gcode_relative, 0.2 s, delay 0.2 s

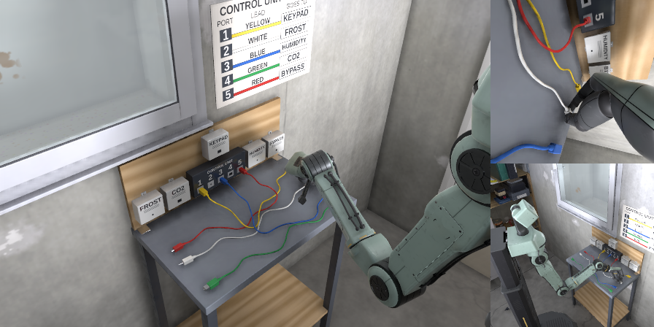R 679 -16 18, 26 -59 -76, 92 39 0, 0, tips 19 45 148, 21 71 150, 8 53 80, -13 49 71. Base. Camera -260 513 834, 78 -25 -58, -32 -95 -1

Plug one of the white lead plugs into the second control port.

G91 G1 X-1.1 Y5.3 Z34.7 A0.0 B-0.1 C4.5 S0.0
M100 (thumb) 0.0 -4.1 2.6
M100 (index) -0.8 4.4 2.4
M100 (middle) 0.0 1.2 -1.0
M100 (ring) 0.0 0.8 -1.6
